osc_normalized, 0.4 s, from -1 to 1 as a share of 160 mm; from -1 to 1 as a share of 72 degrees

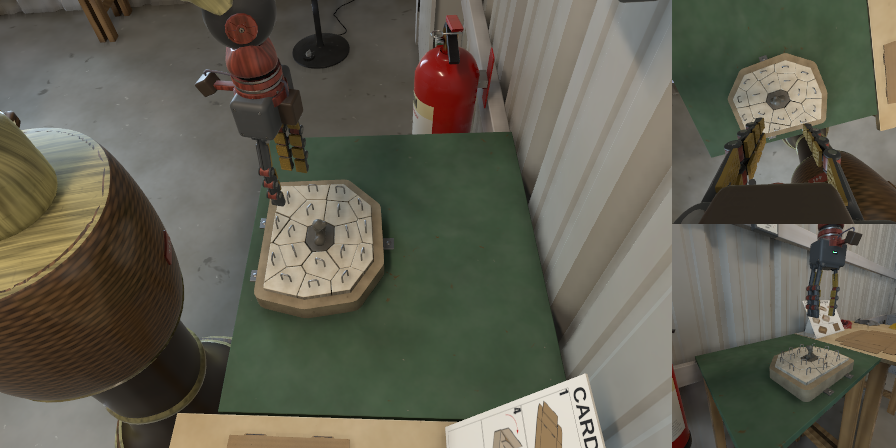R 431 -26 212, 1 0 -100, -51 -86 0, 62. Base. Camera 436 -567 780, 7 60 -80, 97 -23 -9

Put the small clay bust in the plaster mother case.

[0.001, 0.003, 0.020, 0.000, 0.000, 0.000, -0.06, 0.000, 0.000, 0.000]
